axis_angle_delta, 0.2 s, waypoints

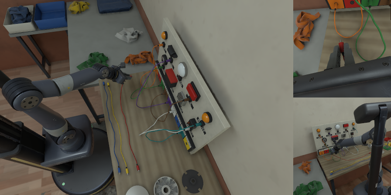R 484 228 136, 66 25 -71, 34 -94 -1, 12. Base. Camera 394 -395 925, 17 49 -86, 96 -27 4

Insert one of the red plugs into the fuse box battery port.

position: 4.1 0.2 -0.6; rotation: -0.01 0.01 -1.00 17.5; gripper: 0.0
base: 0.0 0.0 0.0
